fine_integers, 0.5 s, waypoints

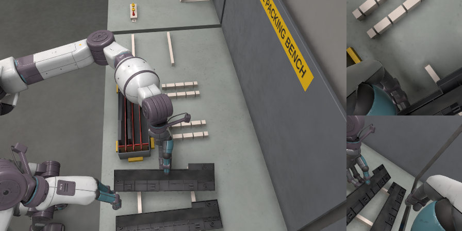R 560 -331 300, 0 0 -100, 100 0 0, 119, tips 21 -14 152, 30 130 154, 6 130 155. L 782 -167 94, -4 -83 -56, -2 -56 83, 8, tips 23 -48 150, 30 -75 153, 5 -77 153. Base. Camera 759 -589 1048, 6 57 -82, 99 -11 0
55958,-33125,30050,22217,22208,-15,11900,2130,-1359,15191,2994,12958,15360,575,13026,15452,78205,-16655,9374,21617,-496,-279,773,2253,-4785,15045,2978,-7531,15348,546,-7666,15284,0,0,0

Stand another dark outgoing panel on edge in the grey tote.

55909,-33155,30080,22223,22206,-8,11900,2125,-1353,15192,2996,12954,15362,572,13023,15453,77379,-14242,18964,23350,-3791,-1561,0,2434,-6190,14511,2947,-6349,14944,570,-7189,15097,-4,-14,2
